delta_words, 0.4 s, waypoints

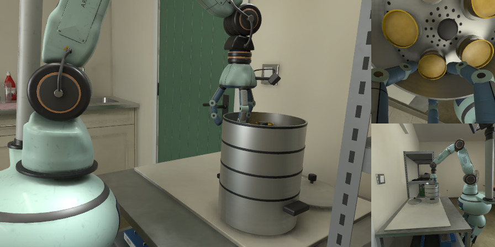R 135 138 739, 0 100 0, -77 0 -64, 60, tips 0 -37 147, 28 18 148, -38 22 147. Base. Camera 394, 1 19 98, 100 -3 0

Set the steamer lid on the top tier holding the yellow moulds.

R right 13 up 44 away 4 open 7t500495500i508504499m501499500 B500500500
